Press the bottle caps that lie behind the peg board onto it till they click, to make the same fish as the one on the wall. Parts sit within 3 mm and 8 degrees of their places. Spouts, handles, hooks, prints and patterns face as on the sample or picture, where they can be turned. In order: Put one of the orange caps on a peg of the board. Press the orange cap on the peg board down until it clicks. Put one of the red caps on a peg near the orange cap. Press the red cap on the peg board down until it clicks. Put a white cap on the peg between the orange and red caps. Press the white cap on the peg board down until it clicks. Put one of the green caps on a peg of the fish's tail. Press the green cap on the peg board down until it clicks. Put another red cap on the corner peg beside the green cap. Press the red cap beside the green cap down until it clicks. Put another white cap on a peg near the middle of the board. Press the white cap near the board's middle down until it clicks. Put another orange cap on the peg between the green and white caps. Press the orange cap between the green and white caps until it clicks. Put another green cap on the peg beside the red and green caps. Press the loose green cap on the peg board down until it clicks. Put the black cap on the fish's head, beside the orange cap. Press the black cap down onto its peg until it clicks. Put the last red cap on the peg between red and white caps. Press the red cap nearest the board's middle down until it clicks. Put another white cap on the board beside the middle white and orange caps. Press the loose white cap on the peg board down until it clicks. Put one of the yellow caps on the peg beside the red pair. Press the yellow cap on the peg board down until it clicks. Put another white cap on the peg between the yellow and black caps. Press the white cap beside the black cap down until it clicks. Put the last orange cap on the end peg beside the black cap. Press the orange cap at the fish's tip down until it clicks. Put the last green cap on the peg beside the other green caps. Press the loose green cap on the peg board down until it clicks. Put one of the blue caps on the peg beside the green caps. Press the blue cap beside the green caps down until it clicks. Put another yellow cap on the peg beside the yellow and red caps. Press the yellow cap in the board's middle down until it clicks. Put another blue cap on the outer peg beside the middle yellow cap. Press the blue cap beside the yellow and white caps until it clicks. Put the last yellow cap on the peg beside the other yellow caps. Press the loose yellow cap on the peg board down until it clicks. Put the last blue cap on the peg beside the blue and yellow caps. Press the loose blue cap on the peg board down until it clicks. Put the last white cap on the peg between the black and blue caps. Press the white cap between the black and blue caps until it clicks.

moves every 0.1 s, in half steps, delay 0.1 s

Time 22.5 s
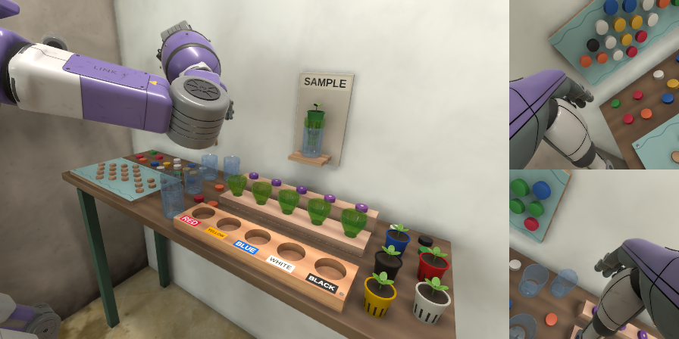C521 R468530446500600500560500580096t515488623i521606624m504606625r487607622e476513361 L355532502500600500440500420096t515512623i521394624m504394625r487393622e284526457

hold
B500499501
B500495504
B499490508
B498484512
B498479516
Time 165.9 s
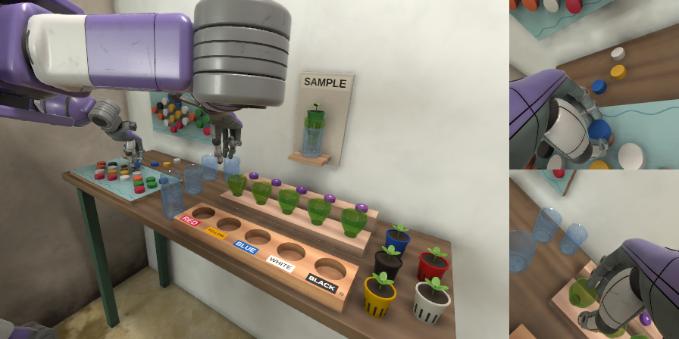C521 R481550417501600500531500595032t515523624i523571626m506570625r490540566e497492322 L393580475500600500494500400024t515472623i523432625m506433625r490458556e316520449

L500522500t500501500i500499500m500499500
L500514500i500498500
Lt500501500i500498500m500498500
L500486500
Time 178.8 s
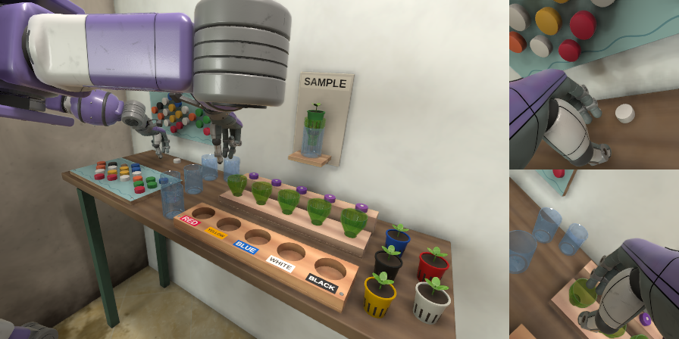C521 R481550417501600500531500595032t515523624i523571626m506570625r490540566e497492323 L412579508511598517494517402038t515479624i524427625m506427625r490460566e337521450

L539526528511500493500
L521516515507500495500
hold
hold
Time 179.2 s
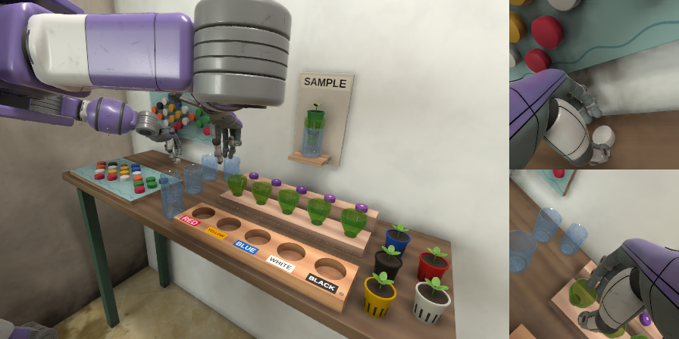C521 R481550417501600500531500595032t515523624i523571626m506570625r490540566e497492323 L419584513515596523495524403038t515479624i524427625m506427625r490460566e344524448

hold
L502510504491500508500e521488500
L503518505480500514500t500497500i500502500m500503500
L503516505476500516500t500495500i500505500m500505500
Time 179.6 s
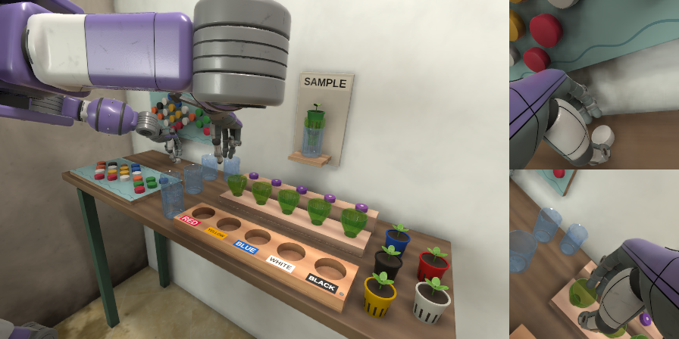C521 R481550417501600500531500595032t515523624i523571626m506570625r490540566e497492322 L419585514511598516494517402036t515479624i524427625m506427625r490460566e348522448

L503516503477500515500t500495500m500505500
L502508501t499495500i500505500m500505500
Lt500497499i500501499m500502499
Lt500492498i499503499m500504498r500500498
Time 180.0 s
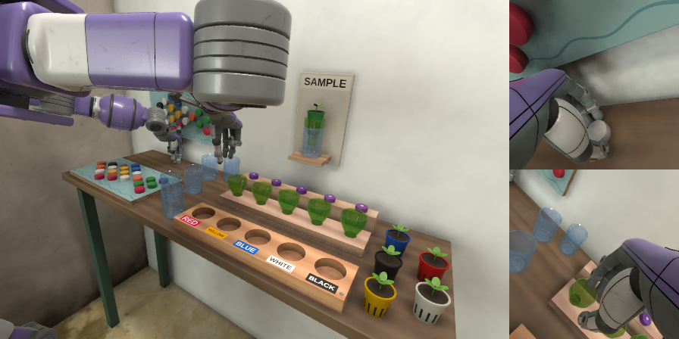C521 R481550417501600500531500595032t515523624i523571626m506570625r490540566e497492322 L420587514504600506493506400026t515474625i524433625m506433626r490460566e354521446

L499500502t501489497i499505499m500505498r500500497
L498492499511500493500r500500497
L495482496523500485500t500491498r500500497
L486478488523500485500r500500497
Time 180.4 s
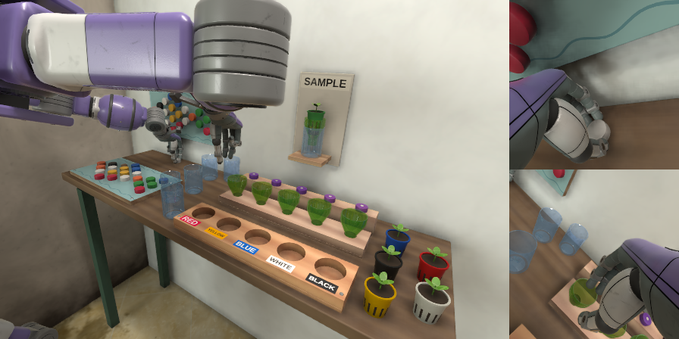C521 R481550417500600500531500595032t515523624i523571626m506570625r490540566e497492322 L419586514507599511494512401024t516472624i524433625m506433625r490460563e349522448

L474476481515500489500r500500497
L453476468503500497500r500500497e425488515
L433478456492500504500e416480515
L419482450488500508500r500499498e412478511
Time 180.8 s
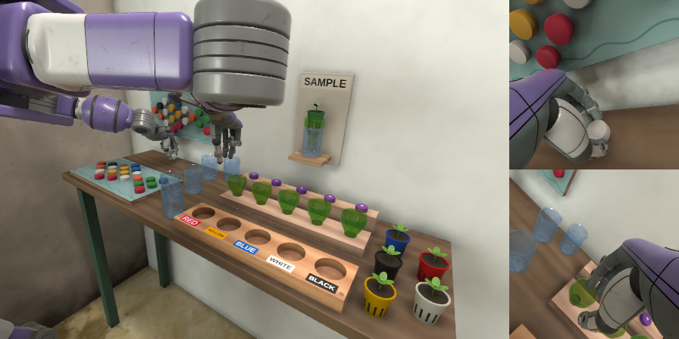C521 R481550417500600500531500595032t515523624i523571626m506570625r490540566e497492322 L412581509513597520495520402024t515472624i524433625m506433625r490459559e333520450

L416488447487500510500e415482504
L416492447484500510500e420482498
L418494449484500510500r500499499
L419498450485500511500
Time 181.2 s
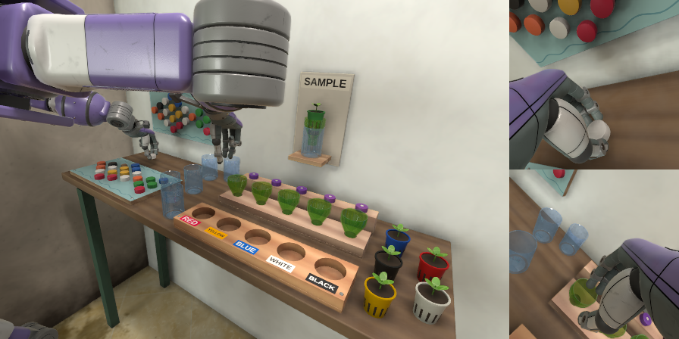C521 R481550417501600500531500595032t515523624i523571626m506570625r490540566e497492322 L394578497507599510494511401024t515472624i524433625m506433625r490458557e315517450

L424502451487500510500
L436504458488500508500r500499499
L451506469489500507500
L475504484
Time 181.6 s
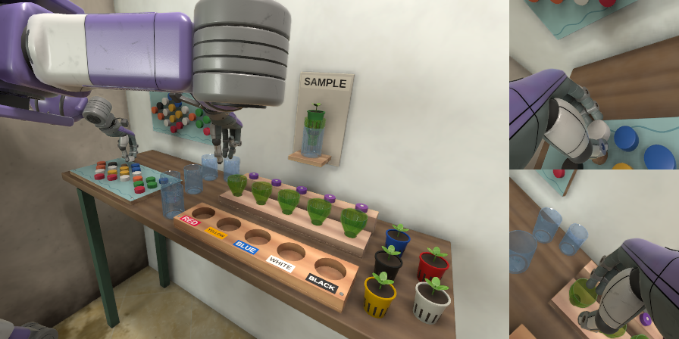C521 R481550417501600500531500595032t515523624i523571626m506570625r490540566e497492322 L379579487501600502494502400024t515472624i524433625m506433625r490457556e303515447

L491502495
Le500492503
hold
hold
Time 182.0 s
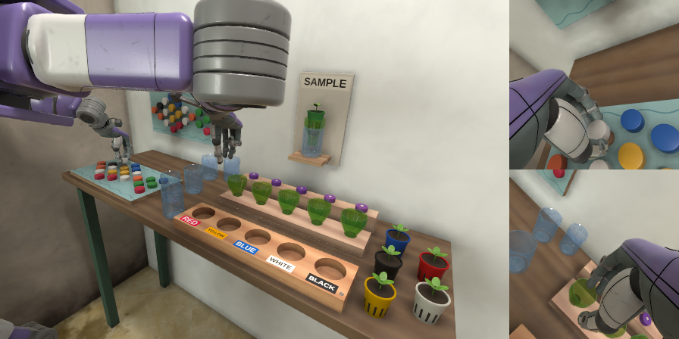C521 R481550417501600500531500595032t515523624i523571626m506570625r490540566e497492322 L377579486500600500494500400024t515472624i524433625m506433625r490457556e302514447

L500508500
L500516500t501493498i500503499m500503499
L501522498t500498500i500501500m500501500
L501522498t500501500i500499500m500499500
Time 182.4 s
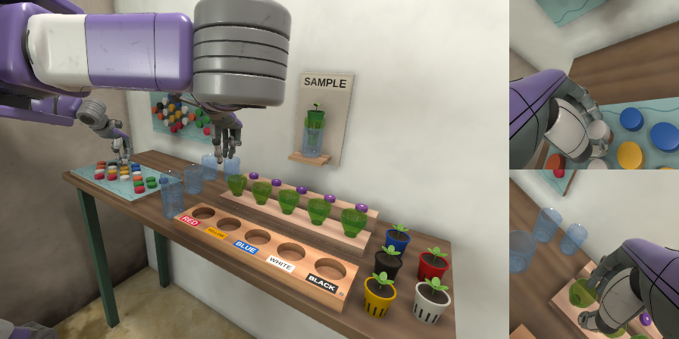C521 R481550417501600500531500595032t515523624i523571626m506570625r490540566e497492322 L377582486500600500494500400024t515472624i524433625m506433625r490457556e303516447

L500516500t500501500i500499500m500499500
L500504500t500502500i500498500m500498500
L500486500i500498500m500498500
L500474503
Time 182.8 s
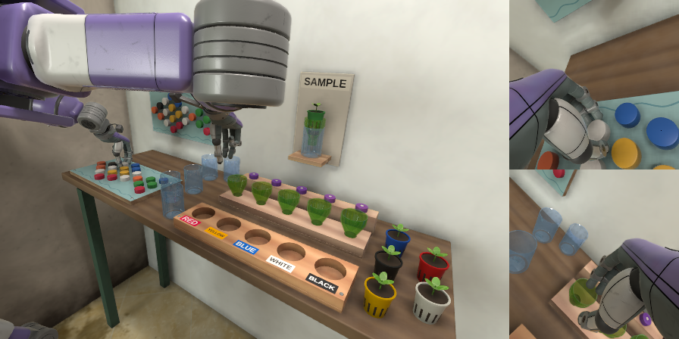C521 R481550417501600500531500595032t515523624i523571626m506570625r490540566e497492322 L377583486500600500494500400028t515475624i524431625m506431625r490457556e303516447

L501474517t500501500r500502504
L503486531t500502500i500499500m500499500r500503506
L503500531r500503507
L500512521r500501506
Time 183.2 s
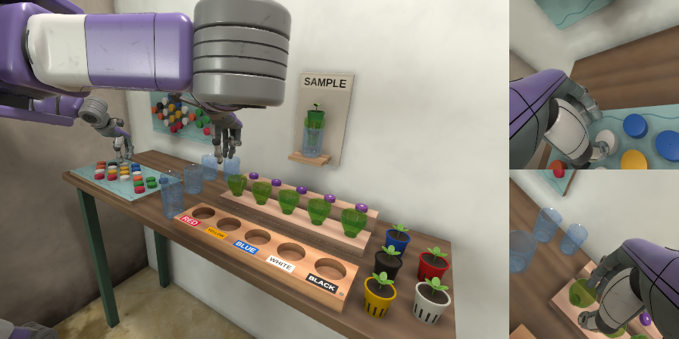C521 R481550417501600500531500595032t515523624i523571626m506570625r490540566e497492322 L377579491500600500494500400032t515476624i524430625m506430625r490460562e304515447

L501526511
L500534503e508508499
L497532497
hold
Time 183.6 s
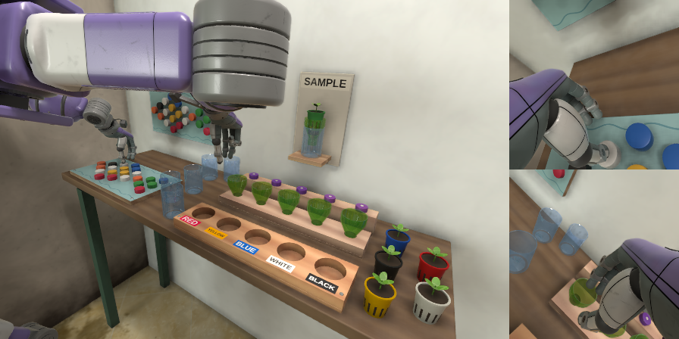C521 R481549417501600500531500595032t515523624i523571626m506570625r490540566e497492322 L378581492501600500494500400034t513478624i524430625m506429625r490460565e305515448

L496532499t503499501
hold
R503500500t500497500i500502500m500503500 L493526496t504503501i500495500m500495500
R507500482t500492500i500508500m500508500 L482504490503504503500t505510502i500490500m500490500r500500501
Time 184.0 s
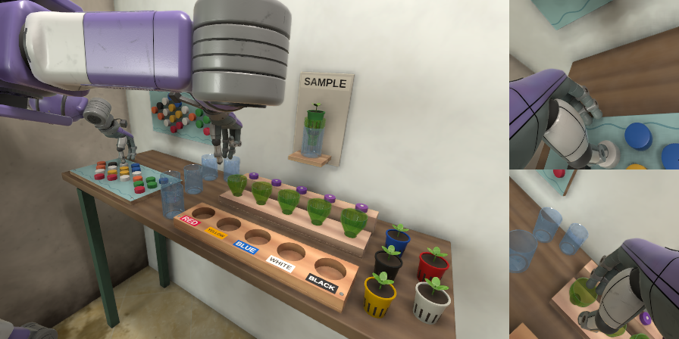C521 R481550417501600500531500595033t515523624i523571626m506570625r490540566e496492322 L378581492501600499493499400034t513478623i524429625m506429625r490460565e305515448

R515500460t500487500i500513500m500513500e482492448 L467480480503506503500t505518501i500485500m500485500
R523498436t500487500i500513500m500513500e467484425 L446460465503510500500t502522501
R529496417502502501500 L430448456503512500500t499510499
R530500410 L421448451500514500500t497500499
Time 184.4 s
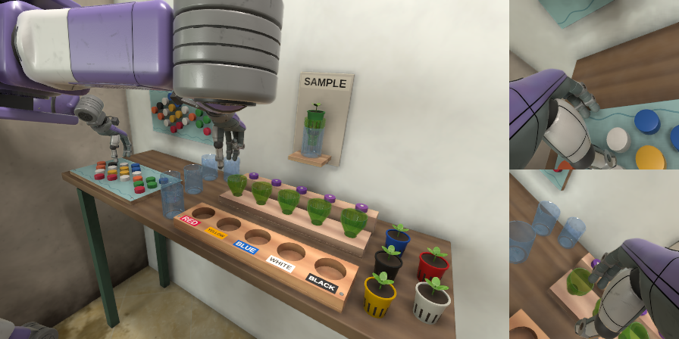C521 R486550405500600500532500595062t515509625i523586626m506586625r490540566e490488308 L368575486500600500487500401068t518497625i524414625m506414625r490460566e292510443

R531500411 L421448451500514500500
R530500415 L424450454500512500500t498497500
R530500418e437472438 L424448454500512500500
R524500431e446480452 L424450454499512502500
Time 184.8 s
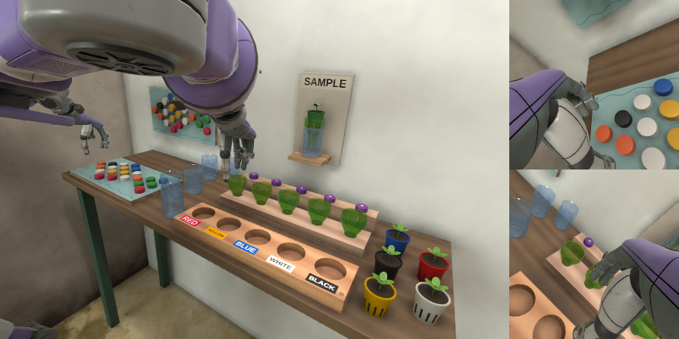C521 R491550388500600501532499595064t515507625i523586626m506587625r490540566e476481291 L353565477500600501478501402065t515493624i524414625m506413625r490460566e273503429

R517500449 L427456453499514502500
R510502472 L436468461499512502500
L452482470498510499500
L473492485498506499500
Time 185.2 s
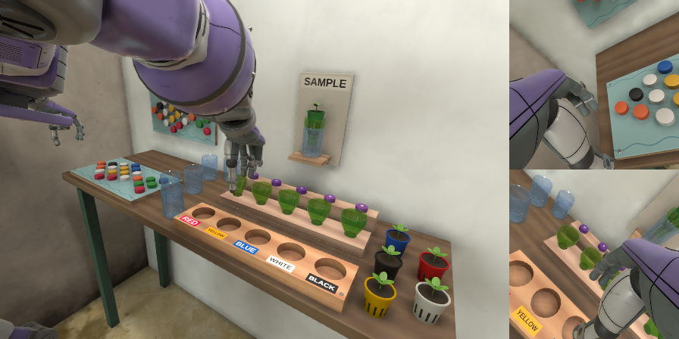C521 R495550379500600501532499595064t515507625i523586626m506587625r490540566e471479287 L339556468500600501470501405064t515493624i524414625m506413625r490460566e261496413

hold
R500500500
hold
hold
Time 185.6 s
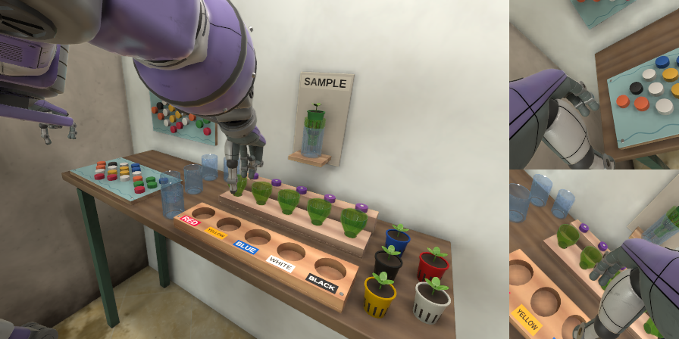C521 R495550379500600500532500595064t515507625i523586626m506587625r490540566e471479287 L337556467500600500468500405064t515493624i524414625m506413625r490460566e260496411

hold
hold
hold
hold
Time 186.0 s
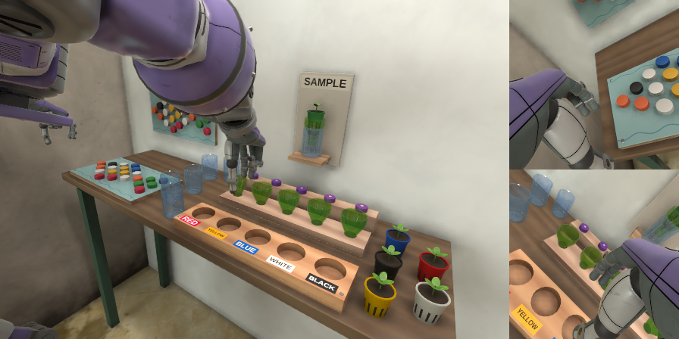C521 R495550379500600500532500595064t515507625i523586626m506587625r490540566e471479287 L337556467500600500468500405064t515493624i524414625m506413625r490460566e260496412

hold
hold
hold
hold
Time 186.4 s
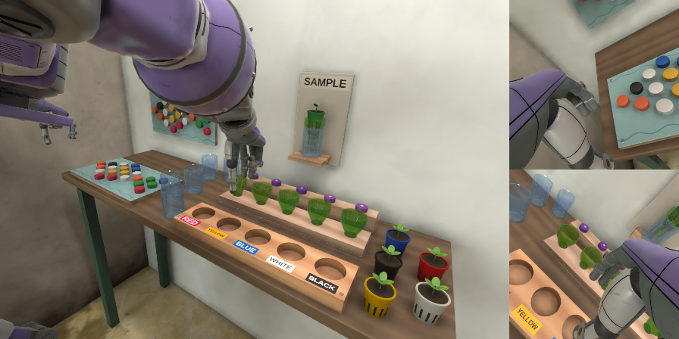C521 R495550379500600500532500595064t515507625i523586626m506587625r490540566e471479287 L337556467500600500468500405064t515493624i524414625m506413625r490460566e260496412

done
